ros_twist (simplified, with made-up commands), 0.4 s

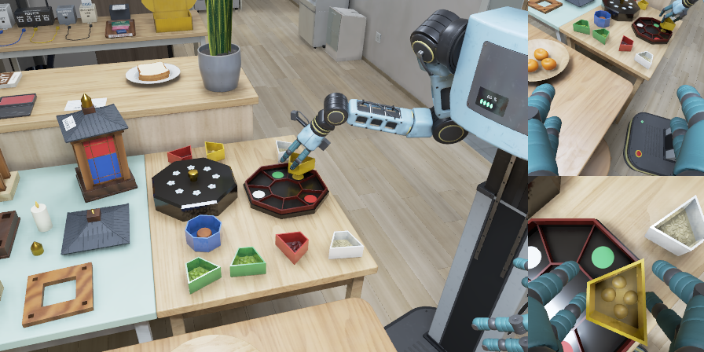R 247 -518 883, 24 -47 -85, -89 -46 0, 69, tips 19 -43 131, 19 42 131, -19 36 132, -19 -36 132. L 422 236 1096, 11 -83 -54, -96 -22 15, 112, tips 19 66 131, 19 -66 131, -19 -66 131, -19 66 131. Base. Camera 944 403 1611, -44 -69 -57, -84 54 0

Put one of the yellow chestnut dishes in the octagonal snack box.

right_twist: {linear: {x: -0.001, y: 0.000, z: -0.047}, angular: {x: 0.00, y: 0.00, z: 0.00}}
right_gripper: {position: 0.069}
right_thumb: {thumb_x: 0.000, thumb_y: 0.000, thumb_z: 0.000}
right_index: {index_x: 0.000, index_y: 0.000, index_z: 0.000}
right_middle: {middle_x: 0.000, middle_y: 0.000, middle_z: 0.000}
right_ring: {ring_x: 0.000, ring_y: 0.000, ring_z: 0.000}
left_twist: {linear: {x: 0.000, y: 0.000, z: 0.000}, angular: {x: 0.00, y: 0.00, z: 0.00}}
left_gripper: {position: 0.112}
left_thumb: {thumb_x: 0.000, thumb_y: 0.000, thumb_z: 0.000}
left_index: {index_x: 0.000, index_y: 0.000, index_z: 0.000}
left_middle: {middle_x: 0.000, middle_y: 0.000, middle_z: 0.000}
left_ring: {ring_x: 0.000, ring_y: 0.000, ring_z: 0.000}
cmd_vel: {linear: {x: 0.000, y: 0.000}, angular: {z: 0.000}}
